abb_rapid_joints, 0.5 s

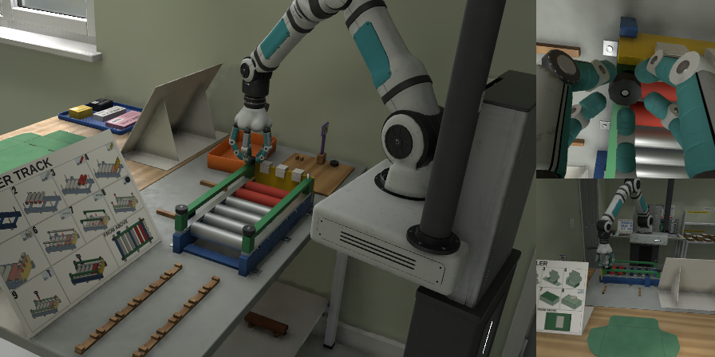R joints 18 38 97 0 46 -161, 594 -175 125, -1 0 -100, -80 60 1, 36, tips 0 -26 147, 25 -8 146, 15 21 146, -15 22 146, -25 -8 146. Torso joints 692. Base. Camera -289 1046 756, 51 -75 -42, -81 -58 7
MoveAbsJ [18.3,37.7,97.0,0.1,45.5,-161.2], vmax, fine, tool0;
g_MoveTo 36.3;
Set_thumb [0.0,-26.3,146.6];
Set_index [25.2,-8.1,146.4];
Set_middle [15.0,21.0,146.3];
Set_ring [-15.2,21.5,146.5];
Set_little [-25.1,-8.1,146.0];
Set_torso [691.8];
Set_base [0.0,0.0,0.0];

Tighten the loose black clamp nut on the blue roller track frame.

MoveAbsJ [18.4,37.8,97.3,0.2,44.7,-167.9], vmax, fine, tool0;
g_MoveTo 36.5;
Set_thumb [0.0,-26.2,146.7];
Set_index [25.2,-7.7,146.1];
Set_middle [14.7,20.9,146.3];
Set_ring [-15.3,20.8,146.4];
Set_little [-25.2,-8.2,146.0];
